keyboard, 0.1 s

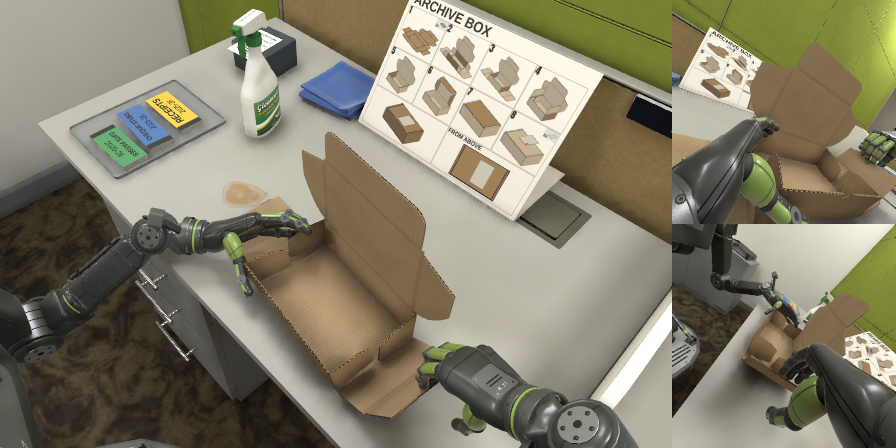R 143 671 277, -15 97 19, -57 -24 79, 49, tips 15 13 125, 21 76 125, 4 77 125, -12 76 122, -26 83 111. L -88 714 529, 74 27 -62, -67 30 -68, 96, tips 15 22 117, 21 -118 116, 5 -120 115, -6 -120 114, -28 -111 97. Base. Camera 781, 1 76 65, 100 -1 0

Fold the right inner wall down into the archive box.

R> a7 f1 w10 i1 j1 x21 thumb 0 3 0 index 0 -4 0 middle 0 -3 0 ring 0 -3 0 little 0 -1 0 L> index 0 1 1 middle 0 2 2 ring 0 1 1
